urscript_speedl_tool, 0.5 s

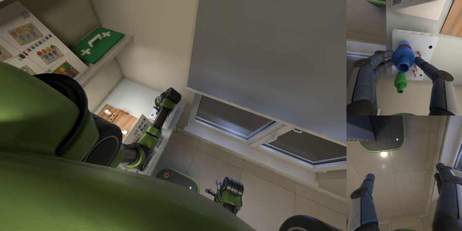R 250 922 -47, 5 99 10, 42 -11 90, 126, tips 0 -75 146, 12 74 147, -12 74 147. L -72 807 454, -1 100 0, -93 -1 37, 42, tips 0 29 145, 12 -30 146, -12 -30 146. Base. Head 25 62. Camera 991, 0 88 47, 100 0 0

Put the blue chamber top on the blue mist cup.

speedl(in_tool([0.000, 0.000, 0.000, 0.00, 0.00, 0.00]), a=5) # right
rq_move(0) # right
set_thumb([0.000, 0.000, 0.000]) # right
set_index([0.000, 0.000, 0.000]) # right
set_middle([0.000, 0.000, 0.000]) # right
speedl(in_tool([0.000, 0.003, 0.004, 0.01, -0.01, 0.00]), a=5) # left
rq_move(199) # left
set_thumb([0.000, 0.000, 0.000]) # left
set_index([0.000, 0.000, 0.000]) # left
set_middle([0.000, 0.000, 0.000]) # left
set_base([0.000, 0.000, 0.000])
set_head([0.00, 0.00])
